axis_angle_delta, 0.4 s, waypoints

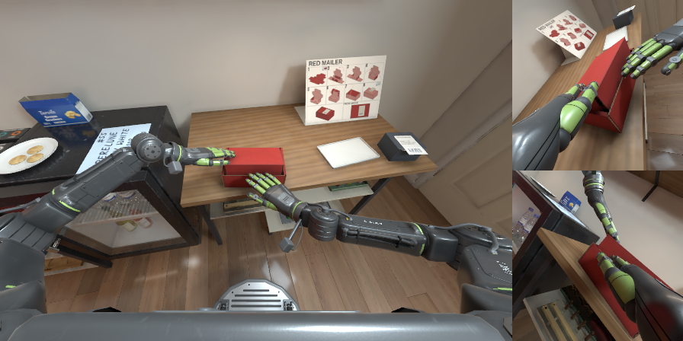R 399 -29 841, 36 32 -88, 65 60 48, 30, tips 56 103 75, 26 144 97, 4 153 102, -18 142 101, -40 123 85. L 481 156 894, -4 -19 -98, -67 73 -11, 32, tips 56 -104 74, 27 -145 94, 4 -155 100, -17 -145 97, -40 -123 85. Base. Head 0 50. Camera 99 0 1376, 64 0 -77, 0 -100 0

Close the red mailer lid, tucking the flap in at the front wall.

right position: 0.0 0.0 0.0; rotation: -0.12 0.95 -0.30 0.2; gripper: 3.0; thumb: 0.0 0.0 0.0; index: 0.0 -0.1 0.1; middle: 0.0 0.0 0.0; ring: -0.1 0.2 -0.3; little: 0.0 0.1 -0.1
left position: -0.1 0.0 -0.7; rotation: 0.42 -0.89 -0.19 1.4; gripper: 2.8; thumb: 0.0 0.0 0.0; index: 0.1 0.5 0.5; middle: 0.1 0.4 0.5; ring: 0.0 0.0 -0.1; little: 0.1 0.0 0.1
base: 0.0 0.0 0.0
